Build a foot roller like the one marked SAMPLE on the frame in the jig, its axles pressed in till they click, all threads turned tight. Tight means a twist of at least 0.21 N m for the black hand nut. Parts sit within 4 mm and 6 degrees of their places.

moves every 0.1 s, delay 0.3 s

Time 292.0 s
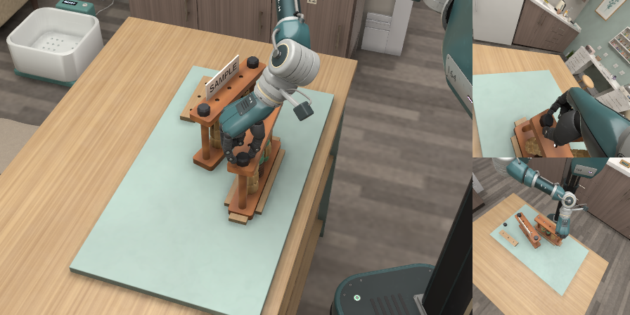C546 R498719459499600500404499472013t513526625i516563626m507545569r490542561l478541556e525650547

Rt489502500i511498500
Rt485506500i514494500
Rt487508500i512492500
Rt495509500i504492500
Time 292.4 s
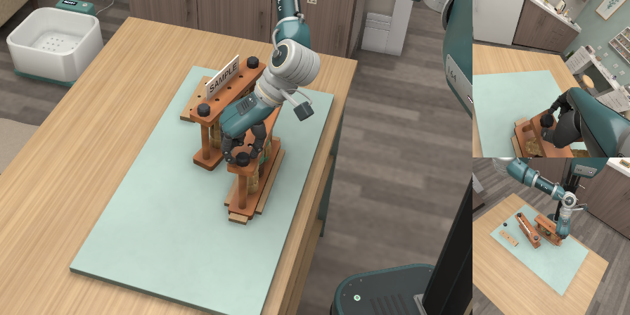C546 R498719459499600500404499472019t513522625i517568626m507545569r490542561l478541556e525650547

Rt503510499i497491498
Rt508511499i493489497
Rt509506500i494492498
Ri495493498
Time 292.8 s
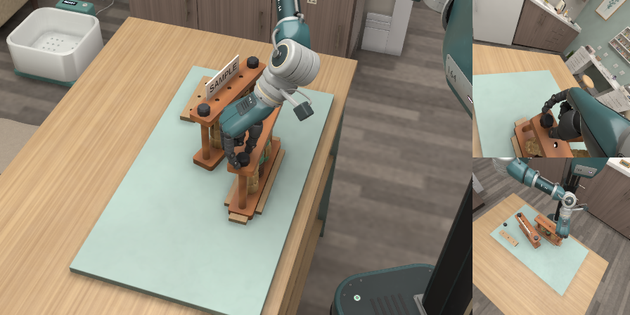C546 R498719459499600500404499472008t497529625i532560626m507545569r490542561l478541556e525650547

Rt509504500i495494498
Rt510505499i495494497
Rt511505499i494494497
Rt511506498i493493497
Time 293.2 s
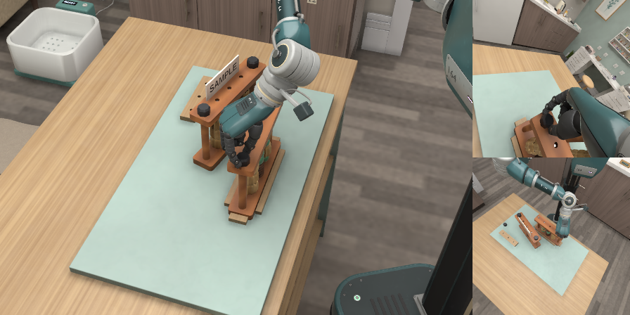C546 R498719459499600500404499472004t501532625i528558626m507545569r490542561l478541556e525650547

Rt511507498i493493497
Rt511508497i495492497
Ri496491497
Rt505500500i497501500
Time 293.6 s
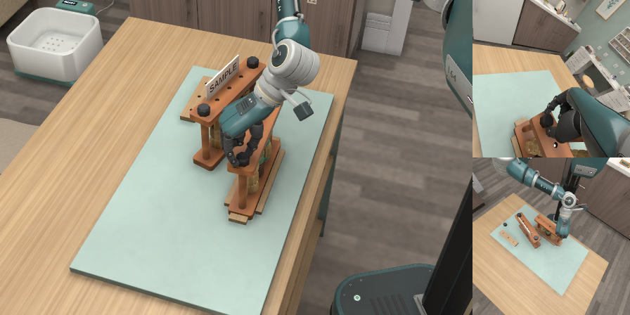C546 R498719459499600500404499472009t506528625i523562626m507545569r490542561l478541556e525650547

Rt503497500i498504500
Rt502496500i500505500
Rt498497500i503504500
Rt491500500i509500500
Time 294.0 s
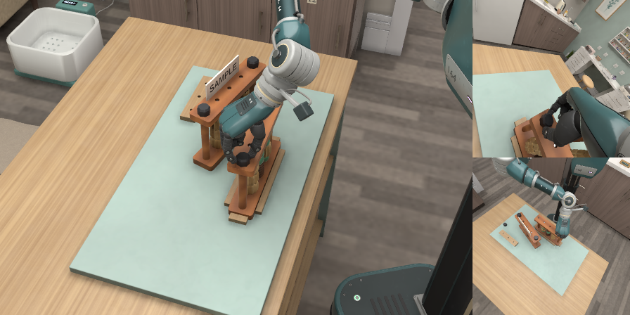C546 R498719459499600500404499472013t513525625i515563626m507545569r490542561l478541556e525650547

Rt486505500i514496500
Rt485508500i513493500
Rt492509500i507492500
Rt501509500i500491499
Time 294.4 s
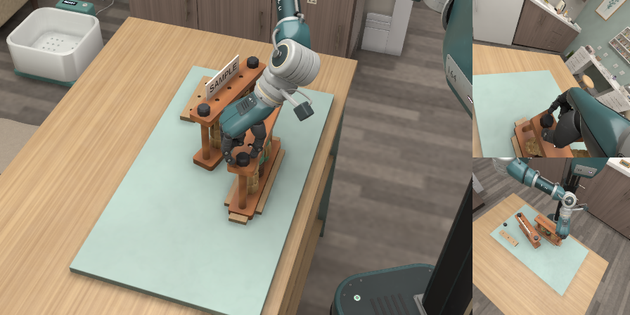C546 R498719459499600500404499472019t511522625i519568626m507545569r490542561l478541556e525650547

Rt508511499i495489498
Rt509510499i494490497
Rt508505500i494493498
Rt509505499
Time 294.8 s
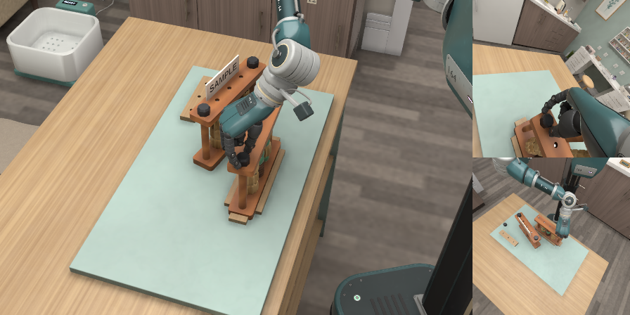C546 R498719459499600500404499472005t499531625i531559626m507545569r490542561l478541556e525650547

Rt510504499i494494497
Rt511505499i494494497
Rt511506499i493494497
Rt512507498i493493497
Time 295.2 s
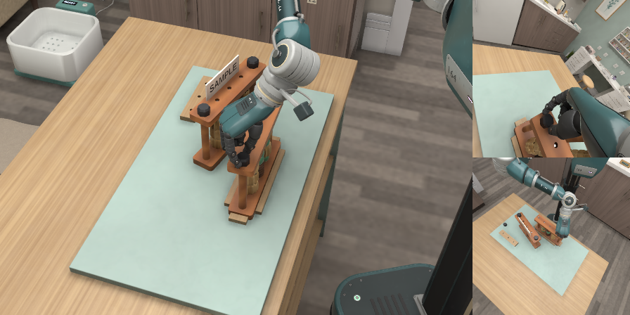C546 R498719459499600500404499471004t501532625i528558626m507545569r490542561l478541556e525650547

Rt512508498i494492497
Rt511509498i495491497
Rt511509498i497491497
Rt506506498i499494498
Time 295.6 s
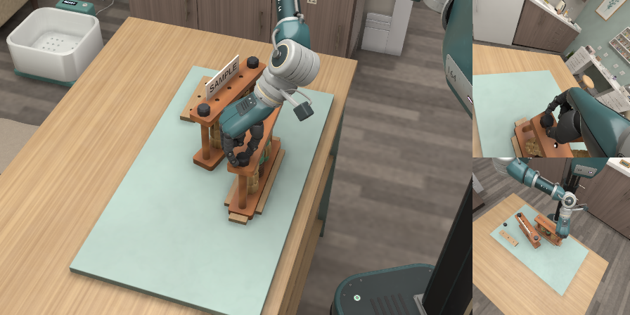C546 R498719459499600500404499471010t506528625i522562626m507545569r490542561l478541556e525650547

Rt505499499i500501499
Rt504495500i499507500
hold
hold
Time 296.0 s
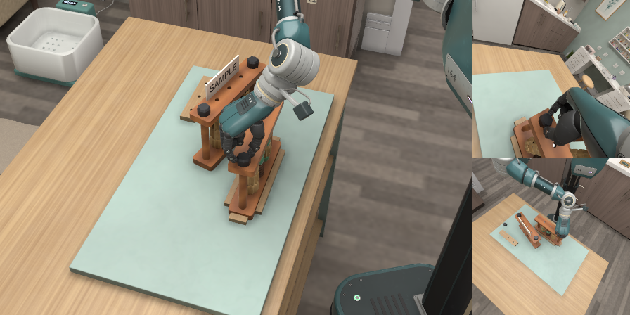C546 R498719460499600500404499472011t511527624i516562626m507545569r490542561l478541556e526650547

hold
hold
hold
Rt500501500i500501500m500500502r500499501l500500501
